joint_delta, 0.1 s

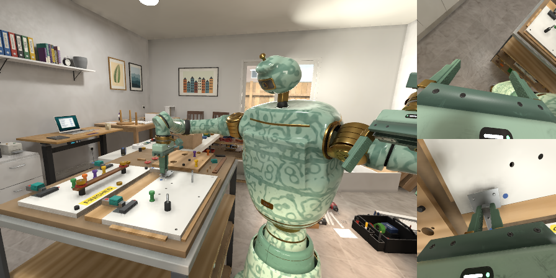R joints 80 70 -59 119 132 -127 -36, 446 -340 65, 1 0 -100, 79 61 1, 17. L joints 149 100 -88 134 146 -115 55, 369 372 254, 54 -22 -81, -38 -92 -1, 110. Torso joints 226. Base. Camera 798 458 376, -58 -79 -20, -81 59 2

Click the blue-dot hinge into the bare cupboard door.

R489500502500486509493483 B500500500
